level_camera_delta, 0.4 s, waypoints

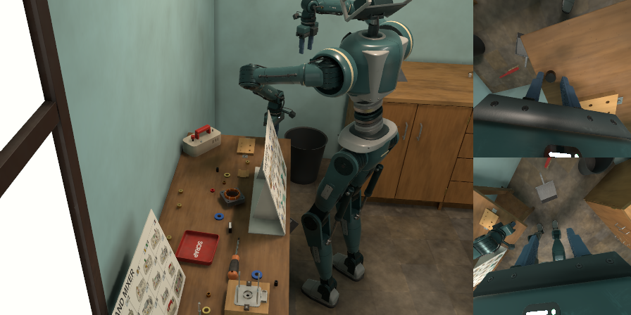R 339 904 2228, 1 100 1, 67 -1 75, 56. L 194 1243 1999, 1 100 -1, -57 0 -82, 34. Base. Camera 1275, 1 56 83, 100 -2 0

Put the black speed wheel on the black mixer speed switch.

R500499500500500500500 L500513503500500500500
